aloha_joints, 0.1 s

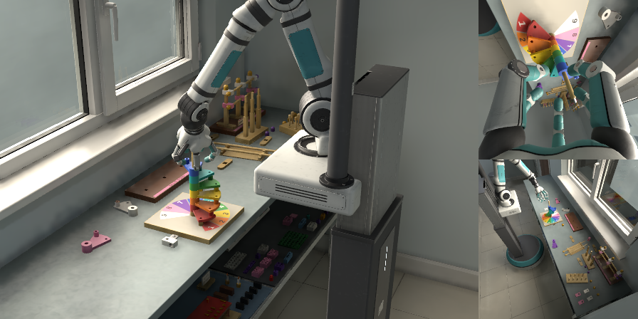R joints -25 12 137 -53 41 122, 452 39 990, 27 -45 -85, 52 -68 52, 60, tips 0 -38 147, 36 -12 147, 22 31 147, -22 31 147, -35 -11 146. Torso joints 725. Base. Camera -567 1715 1865, 42 -81 -41, -89 -46 0
[-0.434, 0.207, 2.385, -0.923, 0.709, 2.131, 0.38, 0.000, -0.038, 0.147, 0.036, -0.012, 0.147, 0.022, 0.031, 0.147, -0.022, 0.031, 0.147, -0.035, -0.011, 0.146, 0.725, 0.000, 0.000, 0.000]

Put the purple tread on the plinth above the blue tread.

[-0.401, 0.066, 2.454, -0.784, 0.716, 1.896, 0.38, 0.000, -0.038, 0.147, 0.036, -0.012, 0.146, 0.022, 0.031, 0.147, -0.022, 0.031, 0.147, -0.035, -0.011, 0.146, 0.725, 0.000, 0.000, 0.000]
